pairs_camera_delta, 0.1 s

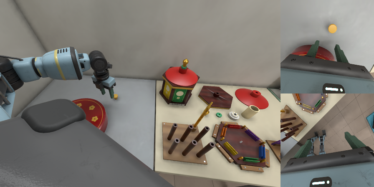R 402 183 183, 0 69 73, 83 41 -39, 110. L -184 4 636, 0 69 72, 89 34 -32, 52. Base. Head 34 46. Camera 540, 0 -69 -72

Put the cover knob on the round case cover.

R: position x=+0 y=+0 z=+0 | L: position x=+24 y=-18 z=+21 rotation rx=+0.3 ry=-4.3 rz=-4.5 | base forward=+0 left=+0 turn_left=+0.0 | head pan=-0.1 tilt=+0.0
